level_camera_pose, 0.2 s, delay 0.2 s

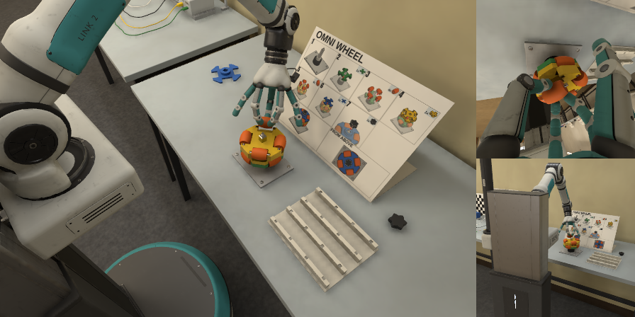R 50 585 617, -16 84 -52, -15 -54 -83, 29, tips 0 -23 146, 90 -29 145, 13 18 146, -14 18 146, -92 -30 144. Base. Camera 711, -4 77 63, 100 5 0
R513646404484584448485446417029t500500500i500500500m500500500r500500500l500500500 B500500500

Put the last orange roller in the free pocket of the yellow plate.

R513648404484584448485445417015t500508496m497494497r504495497
